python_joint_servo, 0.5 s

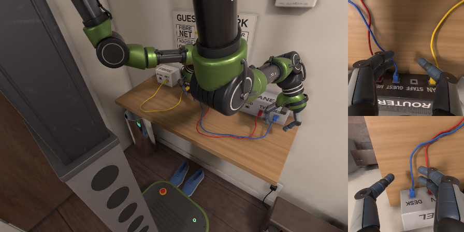R joints 6 4 78 -33 -80 -97, 473 -307 902, -6 12 -99, -9 99 13, 49, tips 0 -33 145, 12 33 147, -12 32 146. L joints -27 4 77 -33 -99 -62, 438 98 897, 1 -5 -100, -1 100 -5, 49, tips 0 34 145, 12 -32 146, -12 -33 147. Torso joints 843. Base. Camera -143 -390 1419, 51 56 -65, 68 -73 -9
right.servo_j([0.106, 0.075, 1.369, -0.580, -1.392, -1.698])
right.gripper.move(0.049)
right.move_thumb(0.000, -0.033, 0.145)
right.move_index(0.012, 0.033, 0.147)
right.move_middle(-0.012, 0.032, 0.146)
left.servo_j([-0.473, 0.077, 1.339, -0.572, -1.720, -1.081])
left.gripper.move(0.049)
left.move_thumb(0.000, 0.034, 0.145)
left.move_index(0.012, -0.032, 0.146)
left.move_middle(-0.012, -0.033, 0.147)
torso.move(0.843)
base.move(0.000, 0.000, 0.000)

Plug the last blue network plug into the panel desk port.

right.servo_j([0.207, -0.198, 1.719, -0.568, -1.405, -1.829])
right.move_thumb(0.000, -0.034, 0.145)
right.move_index(0.012, 0.033, 0.146)
right.move_middle(-0.012, 0.033, 0.146)
left.servo_j([-0.496, -0.246, 1.748, -0.574, -1.808, -1.111])
left.gripper.move(0.050)
left.move_index(0.012, -0.033, 0.146)
left.move_middle(-0.012, -0.033, 0.146)
